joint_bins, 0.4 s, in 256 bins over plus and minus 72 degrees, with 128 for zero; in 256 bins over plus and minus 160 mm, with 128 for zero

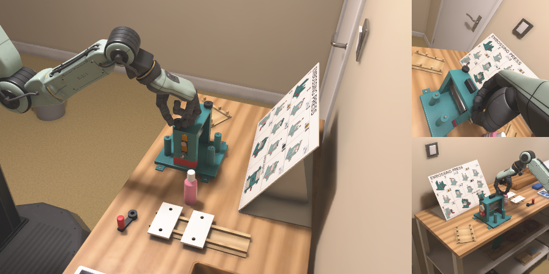R joints -6 16 109 14 -89 -20, 632 124 175, 3 0 -100, 86 50 3, 17, tips 20 38 148, 30 75 150, 7 73 150, -14 52 68. Torso joints 700. Camera 938 -666 774, -22 76 -61, 95 31 5

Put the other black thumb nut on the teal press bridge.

127 127 128 125 130 131 5 127 129 128 128 128 128 128 128 128 128 128 128 128
